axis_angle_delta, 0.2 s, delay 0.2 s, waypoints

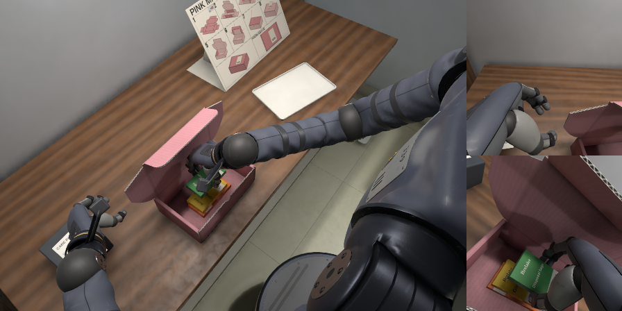R 485 58 888, 0 0 -100, 100 1 0, 51, tips 16 13 124, 23 79 126, 6 78 125, -10 41 58, -22 41 52. L 555 281 970, 14 -65 -75, -98 -21 0, 35, tips 15 -22 124, 24 -72 125, 6 -72 125, -10 -40 66, -22 -39 60. Base. Camera 136 355 1648, 36 -43 -83, -78 -63 -2

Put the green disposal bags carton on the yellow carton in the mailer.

right position: 0.0 0.3 0.0; rotation: 0.86 -0.29 0.42 0.4; gripper: 3.7; thumb: 0.0 0.7 -0.1; index: 0.0 -0.3 0.0; middle: 0.0 -0.4 -0.1; ring: -0.1 0.1 0.0; little: 0.1 -0.2 0.1
left position: 0.0 0.0 0.0; rotation: 0.76 -0.59 -0.29 0.8; gripper: 3.5; thumb: 0.0 0.0 0.0; index: 0.0 -0.1 0.0; middle: -0.1 -0.1 0.0; ring: 0.0 0.0 0.0; little: 0.0 0.0 0.0
base: 0.0 0.0 0.0
